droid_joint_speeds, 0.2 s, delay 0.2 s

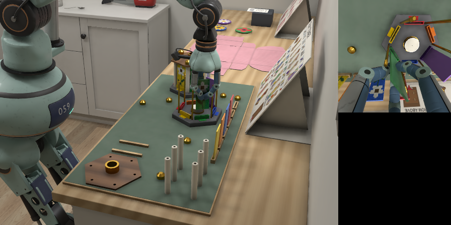R joints -7 35 94 2 45 -54, 515 73 110, -2 4 -100, 51 86 2, 1, tips 0 -7 146, 9 5 147, -6 4 146. Torso joints 286. Base. Camera 767 -1017 634, -28 84 -46, 95 32 0

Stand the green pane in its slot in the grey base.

[0.00, 0.01, -0.01, 0.00, 0.00, 0.00, 1.00, 0.000, 0.000, 0.000, 0.000, 0.000, 0.000, 0.000, 0.000, 0.000, 0.000, 0.000, 0.000, 0.00]
